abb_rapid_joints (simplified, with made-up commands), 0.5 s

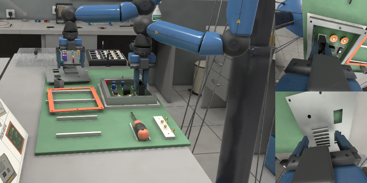R joints 6 30 57 0 -87 -101, 608 -269 923, 0 0 -100, 100 10 0, 93. L joints -31 -5 106 0 -101 121, 357 51 930, 0 0 -100, 100 1 0, 21. Torso joints 832. Base. Camera 637 1238 1342, -21 -92 -34, -98 20 5
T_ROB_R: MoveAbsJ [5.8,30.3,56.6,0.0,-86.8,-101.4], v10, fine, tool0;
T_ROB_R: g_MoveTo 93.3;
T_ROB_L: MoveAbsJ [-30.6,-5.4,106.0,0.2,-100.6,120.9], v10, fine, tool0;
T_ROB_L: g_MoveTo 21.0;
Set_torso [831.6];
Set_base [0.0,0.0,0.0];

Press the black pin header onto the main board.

T_ROB_R: MoveAbsJ [5.8,30.4,56.4,0.0,-86.7,-101.4], v10, fine, tool0;
T_ROB_L: MoveAbsJ [-30.5,-5.4,104.2,0.2,-98.8,120.8], v20, fine, tool0;
T_ROB_L: g_MoveTo 0.0;
Set_base [0.2,0.1,0.0];
